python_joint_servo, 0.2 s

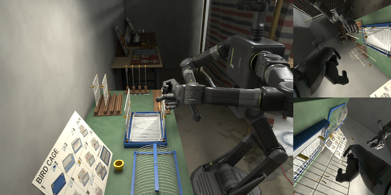R joints 57 23 -95 109 -29 -52 8, 483 67 174, 98 -2 -18, 2 100 0, 28, tips 16 17 107, 16 76 108, 6 44 65, -10 42 56, -22 41 51. L joints 90 77 -92 93 -21 49 26, 518 305 345, 85 -39 -36, 42 91 0, 28, tips 16 -17 106, 16 -77 108, 6 -44 74, -10 -40 66, -21 -39 59. Torso joints 379. Base. Camera 567 1143 752, 1 -90 -44, -100 1 -2
right.servo_j([0.990, 0.409, -1.650, 1.897, -0.513, -0.901, 0.134])
right.gripper.move(0.028)
right.move_thumb(0.016, 0.017, 0.107)
right.move_index(0.016, 0.076, 0.108)
right.move_middle(0.006, 0.044, 0.065)
right.move_ring(-0.010, 0.042, 0.056)
right.move_little(-0.022, 0.041, 0.051)
left.servo_j([1.573, 1.339, -1.598, 1.627, -0.372, 0.851, 0.455])
left.gripper.move(0.028)
left.move_thumb(0.016, -0.017, 0.106)
left.move_index(0.016, -0.077, 0.108)
left.move_middle(0.006, -0.044, 0.074)
left.move_ring(-0.010, -0.040, 0.066)
left.move_little(-0.021, -0.039, 0.059)
torso.move(0.379)
base.move(0.000, 0.000, 0.000)

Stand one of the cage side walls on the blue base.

right.servo_j([0.990, 0.408, -1.650, 1.900, -0.512, -0.906, 0.131])
right.move_thumb(0.016, 0.016, 0.107)
right.move_index(0.016, 0.075, 0.108)
right.move_middle(0.006, 0.043, 0.072)
right.move_ring(-0.010, 0.041, 0.062)
right.move_little(-0.021, 0.040, 0.054)
left.move_index(0.016, -0.076, 0.108)
left.move_ring(-0.010, -0.041, 0.065)
left.move_little(-0.022, -0.040, 0.059)
